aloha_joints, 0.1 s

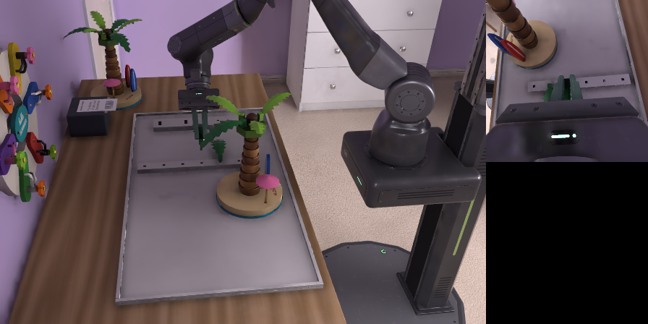R joints 19 54 70 39 76 54, 579 -92 105, 0 65 -76, 100 0 0, 11. Torso joints 436. Base. Camera 625 1091 838, -11 -81 -57, -99 12 2
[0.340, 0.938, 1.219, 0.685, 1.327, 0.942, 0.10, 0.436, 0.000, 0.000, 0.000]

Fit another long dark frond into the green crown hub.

[0.347, 0.841, 1.246, 0.665, 1.381, 0.979, 0.00, 0.436, 0.000, 0.000, 0.000]
